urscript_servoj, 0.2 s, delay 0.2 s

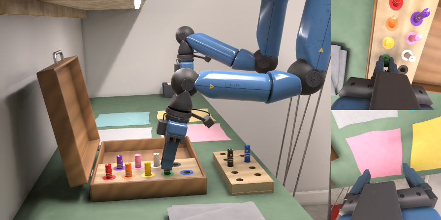R joints 21 0 115 0 -115 -22, 398 -340 161, 0 0 -100, 1 -100 0, 94. L joints 2 5 92 0 -82 -2, 524 230 73, 26 0 -97, 0 -100 0, 16. Torso joints 800. Base. Camera 583 1243 449, -6 -97 -22, -100 7 -4
servoj([0.3729, 0.0026, 2.0103, -0.0009, -2.0100, -0.3801]) # right
rq_move(0) # right
servoj([0.0342, 0.0831, 1.6134, 0.0053, -1.4374, -0.0324]) # left
rq_move(212) # left
set_torso([0.800])
set_base([0.000, 0.000, 0.0000])

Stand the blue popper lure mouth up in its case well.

servoj([0.0342, 0.0830, 1.6156, 0.0053, -1.4391, -0.0325]) # left
rq_move(158) # left
set_base([0.000, 0.000, 0.0001])
